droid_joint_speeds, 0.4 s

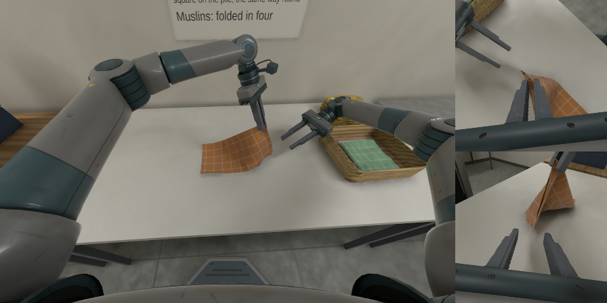R joints 81 46 -102 61 -25 88 -110, 616 -268 85, -35 82 -46, 92 39 0, 51. L joints 93 6 -86 74 112 -81 -52, 601 -134 188, -23 -34 -91, -86 50 3, 10. Torso joints 653. Base. Head 0 49. Camera 135 -2 575, 66 0 -75, 0 -100 0

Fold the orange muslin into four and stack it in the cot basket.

[-0.03, -0.05, -0.01, 0.13, 0.00, -0.18, 0.05, 0.62, 0.00, 0.00, 0.00, 0.00, 0.00, 0.00, 0.00, 0.99, 0.001, 0.000, 0.000, 0.000, 0.00, 0.00]
